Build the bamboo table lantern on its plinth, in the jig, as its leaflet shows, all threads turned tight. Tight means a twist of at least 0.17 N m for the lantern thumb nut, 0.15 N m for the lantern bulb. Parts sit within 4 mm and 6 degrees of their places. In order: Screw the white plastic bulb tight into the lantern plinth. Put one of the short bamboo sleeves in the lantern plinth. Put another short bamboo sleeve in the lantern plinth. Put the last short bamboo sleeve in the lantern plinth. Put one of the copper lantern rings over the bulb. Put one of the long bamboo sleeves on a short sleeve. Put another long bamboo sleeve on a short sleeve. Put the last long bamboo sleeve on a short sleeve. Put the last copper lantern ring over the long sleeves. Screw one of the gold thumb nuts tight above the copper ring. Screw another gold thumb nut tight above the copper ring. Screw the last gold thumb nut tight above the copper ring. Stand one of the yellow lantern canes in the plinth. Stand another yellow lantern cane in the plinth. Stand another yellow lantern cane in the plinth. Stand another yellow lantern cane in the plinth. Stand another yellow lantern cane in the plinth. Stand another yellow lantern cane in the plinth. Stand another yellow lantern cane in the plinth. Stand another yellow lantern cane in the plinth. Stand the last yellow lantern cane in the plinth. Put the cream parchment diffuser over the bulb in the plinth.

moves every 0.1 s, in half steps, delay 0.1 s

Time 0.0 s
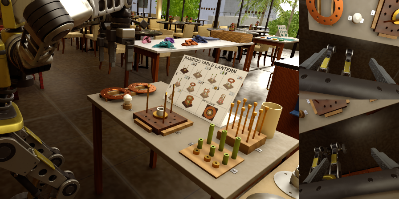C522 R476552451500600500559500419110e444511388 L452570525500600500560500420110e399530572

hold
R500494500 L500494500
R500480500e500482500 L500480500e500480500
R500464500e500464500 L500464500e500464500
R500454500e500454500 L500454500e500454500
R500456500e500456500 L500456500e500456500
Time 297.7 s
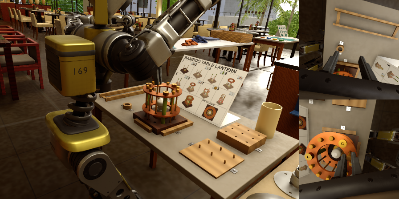C522 R514583489517598493449503414012e542490446 L473576560501600500578499562051e402529569

R500536500
R500518500
hold
hold
R500500500500500500512
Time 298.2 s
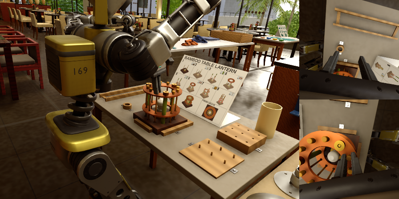C522 R514590489517598493449503414012e542492448 L473576560501600500578499562051e402529570

hold
hold
hold
R500496500
R502476500
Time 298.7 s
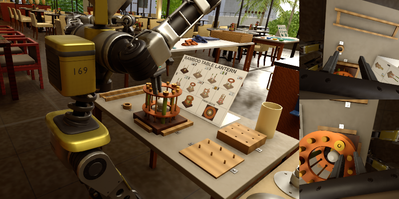C522 R514589489517598493449503414024e542492448 L473576560501600500578499562051e402529570

R510454501e499478472
R542450500498496498500
R574458500498490496500
R599470498496482496500
R611478498495476493507
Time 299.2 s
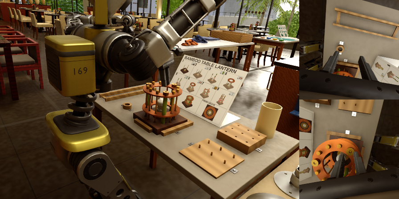C522 R528579489520598493455503411024e547490437 L473576560501600500578499562051e402529569

R615486498495472489500e527510457
R615488500495470489512
R614490502497470490500
R617492500497472490513
R617494500497472488500
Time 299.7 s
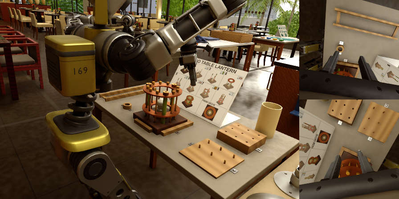C522 R559575489529596496480502402056e554495426 L473576560501600500578499562051e402529569

R614496502497470488513e527534469
R614498502499470488500e527538471
R616500502499472488512e525536474
R616500502499472488500e527544475
R614500504501470488513
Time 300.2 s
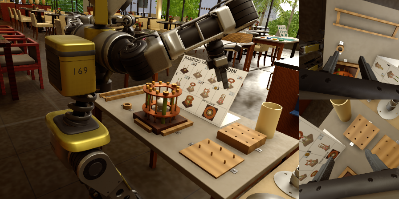C522 R590575489539592504507501400081e562505418 L473576560501600500578499562051e402529570

R614504504501470490500
R614504504501470488506
R614506506503470488500
R614508506505472488500
R612512506505472490500
